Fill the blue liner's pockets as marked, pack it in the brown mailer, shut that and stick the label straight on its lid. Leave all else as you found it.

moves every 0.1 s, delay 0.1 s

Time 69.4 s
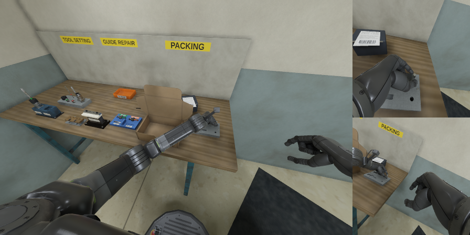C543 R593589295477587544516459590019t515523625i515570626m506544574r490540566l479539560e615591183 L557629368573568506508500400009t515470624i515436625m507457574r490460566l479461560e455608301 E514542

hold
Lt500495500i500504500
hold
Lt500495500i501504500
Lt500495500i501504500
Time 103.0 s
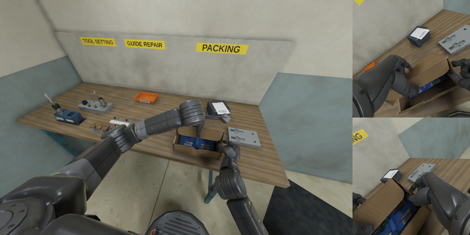C543 R549618325474542587596500528000t516541624i516556625m507544566r490542559l478541553e566634212 L524607335512599504473507404035t515489624i515421626m506456571r490460563l479461556e439593314 E514542

L497498491508500498500
L498498493506500498500t499494500i500509499m500500497r500499498l500499498
Lt499493499i500507499
Lt500492499m500500497r500499498l500499498
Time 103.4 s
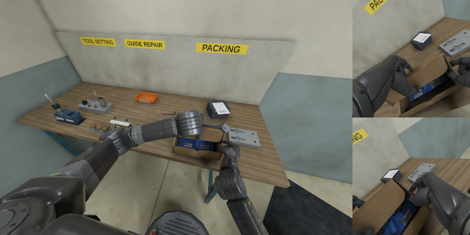C543 R549618325474542587596500529000t515540624i516556625m507544566r490542559l479541554e567634212 L523606333514598512473516405033t516488624i515425625m506455568r490459560l479460554e438595313 E514542

Lt499494500i500504500
Lt499496500i500503500m500501500l501500500
Ri500498499 Lt499498500i500502500m500501501r500500501l500501501
Rt500502500i500499500 Li500501500m500501502r500500502l500501502
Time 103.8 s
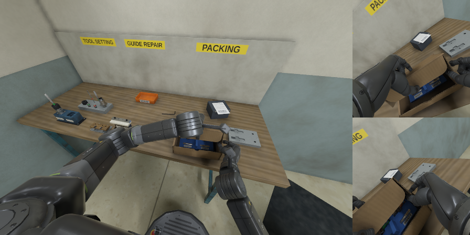C543 R549618325474542587596500528000t516539624i516556625m507544566r490542559l479541554e566634212 L523606333514598512473516405034t515489624i515425625m506456567r490459560l479459554e438595313 E514542

Rt500499500i500501500 Lt499498500m500501503r500501503l500501502
Rt500498500i500501500 Lm500501503l501501502
Rt501498500i500502500 Li500501500m500501504r500500502l501500502
R500499500t501497500i500503500 Lt499497500
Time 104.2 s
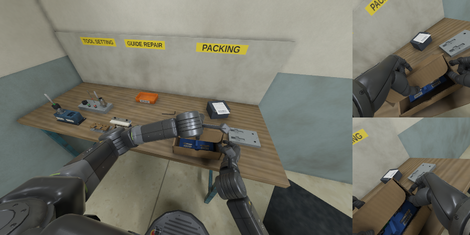C543 R549618325474542587596500528000t515537624i516557625m507544567r490542559l479541554e567634212 L523606333514598512473516405035t515490624i515424625m506456569r490459563l479461556e438595313 E514542

Rt500494500i499506500m500500501r500500501l500500501 Lm500500503r500500502l500500502
Rt500490500i499508501m500500502r500499503l500499502
Rt500492500r500498503l500499504
Rt500495500m500500502r500498503l500499504 Lt499495500
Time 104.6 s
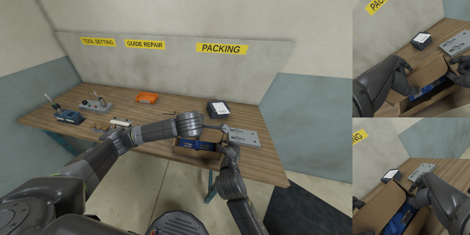C543 R549618325474542587596500529011t515529625i515565626m507544568r490540562l478540556e567634212 L523606333514598512473516405036t515491624i515424625m506456571r490459564l479461558e438595313 E514542

Rm500500502r500500502l501499503 Li500502500r500500499
Rm500500502r500500502l500500502 Ll500500499
Rm500500502r500500502 Li501502500
Rm500500502r500500502l500500501
R500499500m500500502 Lt499496500
R502497493m499500502
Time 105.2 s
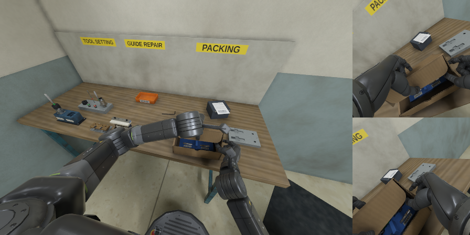C543 R549618325474542587596500529013t515527624i515566626m507544571r490540566l478539560e567634212 L523606333514598512473516405036t515491625i515424626m506456571r490460564l479461557e438595313 E514542

R506496485m499500502
R509494479500499499500m500500502 Lt499495500
R513492478500498498500 Lt499494500i500503500m500500499
R524487483499493492500m500500501e543485484
